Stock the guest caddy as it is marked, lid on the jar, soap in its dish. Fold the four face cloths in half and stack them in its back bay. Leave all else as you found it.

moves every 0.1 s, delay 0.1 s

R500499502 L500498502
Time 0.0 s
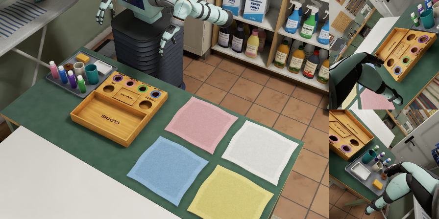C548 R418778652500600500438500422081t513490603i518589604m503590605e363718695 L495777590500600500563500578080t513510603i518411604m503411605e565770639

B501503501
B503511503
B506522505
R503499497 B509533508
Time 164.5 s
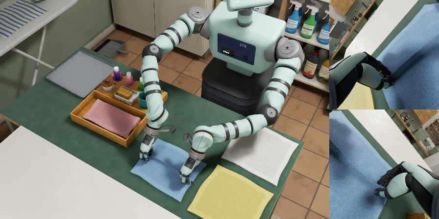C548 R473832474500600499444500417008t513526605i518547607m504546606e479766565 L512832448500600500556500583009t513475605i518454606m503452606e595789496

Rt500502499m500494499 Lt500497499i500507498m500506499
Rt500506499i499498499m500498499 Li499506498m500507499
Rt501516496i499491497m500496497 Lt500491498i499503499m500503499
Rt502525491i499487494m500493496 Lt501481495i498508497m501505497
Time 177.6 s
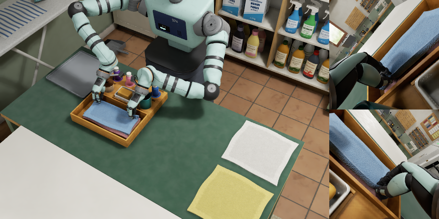C548 R413825551491599485450483415000t513529605i518542605m505541604e388753632 L454825527491599485549517585001t512470605i519458606m503456606e542800543

Rt502525490i498485493m499495497 Lt503476490i497515493m500507496
R500498501t501512495i499498498m499504499 L501498501t502490496i498503498m500498498
R500497501t500496499i500512500m498515501 L501497501t501505499i500486501m500488499
R501497501t499490500i500517500m499515501 L501497501t501511500i500482501m501486500
R501497501t500487500i500518499m499516501 L501497501t501513500i499484499m501487500
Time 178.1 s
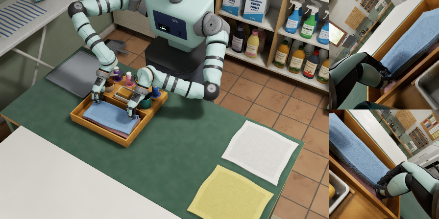C548 R412825551491599486450483415007t513529604i518547605m504550605e388753633 L454825527491599485549517585008t513471604i518451606m503449605e542800543

R501497501t500491500i500511500m500508500 L501497501t500509500i499492498m500493500
R501497501t500497500i500503500m500503500 L501497501t500503500i500498499m500498500
R501497501 L501497502
R501497502 L501497502t499502500i500501500
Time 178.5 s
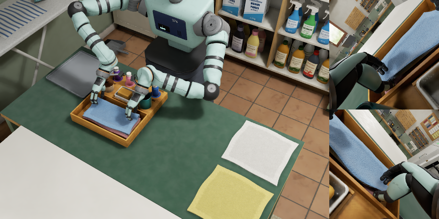C548 R412824551491599486450483415029t513519605i518561605m504560605e388753633 L454824527491599485549517585027t513479604i518439605m504440605e542800543

R501496502 L501496502t500503501i500501500
R501493501 L501493501
R501490501 L501491501
R501489501 L501489501t500499500
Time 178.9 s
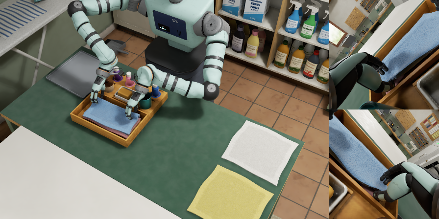C548 R413822551491599485451483415028t513519605i518560605m504560605e388751633 L454822527491599485549517585029t513482605i518440605m504440605e542799542

R501489500 L501488500
R499489498 L499489498
R497490496 L497490497
R496493495 L497493495
